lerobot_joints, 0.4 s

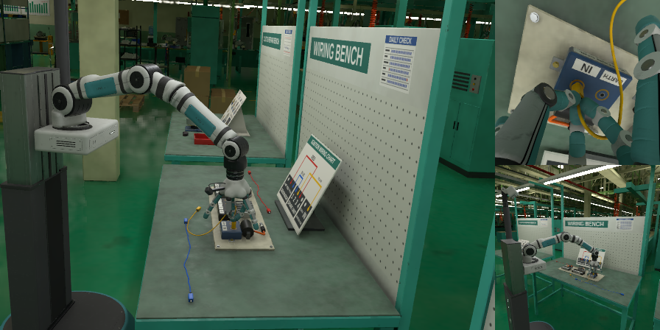R joints 19 65 58 5 56 -94, 727 -206 900, 3 6 -100, 30 95 7, 1, tips 0 -8 143, 94 -30 144, 6 7 144, -6 7 145, -94 -30 144. Torso joints 763. Base. Camera 895 -1758 1531, -8 96 -27, 99 10 6
{"j1.pos": 18.7, "j2.pos": 65.5, "j3.pos": 57.9, "j4.pos": 4.8, "j5.pos": 56.4, "j6.pos": -93.9, "grip.pos": 1, "thumb_x.pos": 0.0, "thumb_y.pos": -7.7, "thumb_z.pos": 143.3, "index_x.pos": 93.9, "index_y.pos": -30.3, "index_z.pos": 143.6, "middle_x.pos": 6.1, "middle_y.pos": 7.3, "middle_z.pos": 144.3, "ring_x.pos": -5.6, "ring_y.pos": 6.9, "ring_z.pos": 144.5, "little_x.pos": -93.9, "little_y.pos": -30.3, "little_z.pos": 143.6, "t1.pos": 763.5, "forward.pos": 0.0, "left.pos": 0.0, "turn_left.pos": 0.0}

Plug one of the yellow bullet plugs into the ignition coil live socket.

{"j1.pos": 18.5, "j2.pos": 65.2, "j3.pos": 58.1, "j4.pos": 4.7, "j5.pos": 56.9, "j6.pos": -93.7, "grip.pos": 2, "thumb_x.pos": 0.0, "thumb_y.pos": -12.8, "thumb_z.pos": 145.4, "index_x.pos": 107.0, "index_y.pos": -34.9, "index_z.pos": 133.9, "middle_x.pos": 7.5, "middle_y.pos": 10.3, "middle_z.pos": 145.4, "ring_x.pos": -7.1, "ring_y.pos": 10.4, "ring_z.pos": 145.7, "little_x.pos": -107.0, "little_y.pos": -34.9, "little_z.pos": 133.9, "t1.pos": 762.8, "forward.pos": 0.0, "left.pos": 0.0, "turn_left.pos": 0.0}
